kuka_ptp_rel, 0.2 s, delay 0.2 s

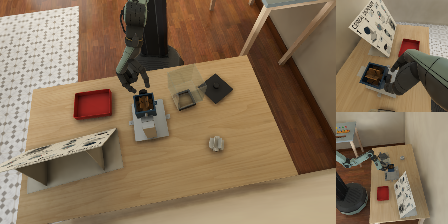R joints -12 23 97 -15 -93 100, 723 107 1026, 43 47 -77, 23 -88 -41, 27, tips 19 24 149, 20 88 150, 8 53 90, -13 48 80. Torso joints 749. Base. Camera 1098 273 1679, -39 -6 -92, -9 100 -3

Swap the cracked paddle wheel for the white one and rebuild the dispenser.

PTP_REL {A1 -0.28, A2 -0.08, A3 -1.44, A4 -0.14, A5 1.39, A6 0.62}
GRIP(21.6)
SET_thumb({thumb_x -0.1, thumb_y 4.8, thumb_z 0.0})
SET_index({index_x 0.2, index_y -5.2, index_z 0.0})
